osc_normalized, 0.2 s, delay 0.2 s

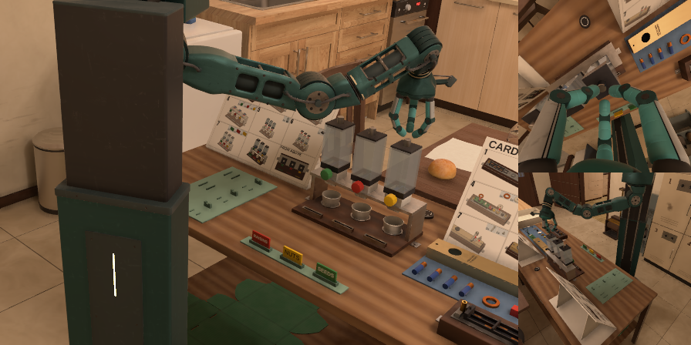R 378 -525 300, 2 -1 -100, -100 1 -2, 18, tips 0 -18 152, 14 8 152, -15 8 152. Base. Camera -1170 -494 883, 88 19 -43, 24 -97 6

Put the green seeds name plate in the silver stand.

[-0.257, 0.054, -0.155, 0.007, -0.033, -0.335, 0.36, 0.000, 0.000, 0.000, 0.000, 0.000, 0.000, 0.000, 0.000, 0.000, 0.000, 0.000, 0.000]
